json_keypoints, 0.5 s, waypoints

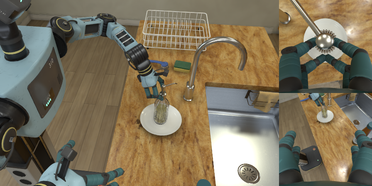R 338 -280 431, 27 77 -58, 92 -38 -8, 112, tips 19 -66 131, 19 66 131, -19 66 131, -19 -66 131. L 473 204 172, 42 -7 -90, -17 -98 0, 24, tips 18 19 130, 19 -20 131, -19 -5 125, -19 5 125. Camera 476 -524 925, -8 70 -71, 99 12 0
{"right": {"points": [305.5, -372.6, 500.5, 276.9, -254.9, 436.7, 398.3, -304.9, 426.0], "thumb": [18.6, -65.8, 131.2], "index": [18.6, 65.7, 131.2], "middle": [-18.6, 65.7, 131.2], "ring": [-18.6, -65.7, 131.2]}, "left": {"points": [422.3, 212.6, 280.4, 469.4, 182.3, 172.0, 477.0, 225.2, 172.1], "thumb": [18.3, 19.3, 130.0], "index": [18.6, -20.5, 130.6], "middle": [-18.6, -5.0, 125.1], "ring": [-18.6, 4.9, 125.1]}}

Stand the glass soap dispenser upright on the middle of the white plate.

{"right": {"points": [305.2, -373.1, 500.3, 276.6, -255.4, 436.5, 398.0, -305.4, 426.0]}, "left": {"points": [421.9, 212.6, 280.7, 469.0, 181.4, 172.4, 476.9, 226.0, 172.5], "thumb": [18.3, 21.6, 130.1], "index": [18.6, -22.6, 130.6], "middle": [-18.6, -7.1, 125.1], "ring": [-18.6, 7.1, 125.1]}}
